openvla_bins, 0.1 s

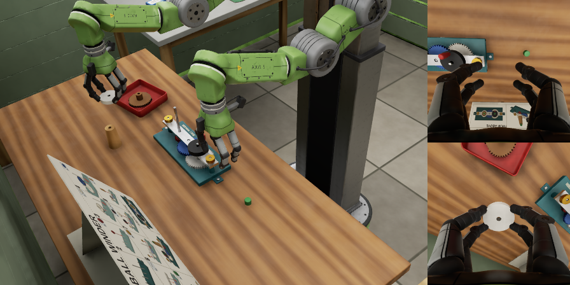R -318 -144 1392, 9 75 66, 95 13 -27, 38, tips 18 -27 146, 18 27 146, -18 27 146, -18 -27 146. L 14 27 1172, 10 73 67, 56 52 -65, 57, tips 19 36 146, 18 -37 146, -18 -37 146, -18 37 146. Base. Camera 1780, -10 -74 -67

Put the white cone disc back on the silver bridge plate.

142 128 119 129 139 137 47 128 128 128 128 128 128 128 128 128 128 128 128 137 137 116 128 128 128 115 128 128 128 128 128 128 128 128 128 128 128 128 128 128 128
